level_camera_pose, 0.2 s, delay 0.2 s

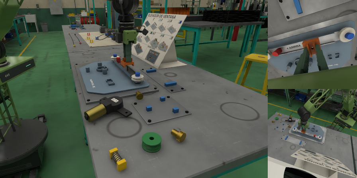R -31 223 781, 0 100 0, 36 0 -93, 21. Base. Camera 301, 0 42 91, 100 1 0
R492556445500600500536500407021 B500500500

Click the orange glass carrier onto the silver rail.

R492559445500600500536500407000
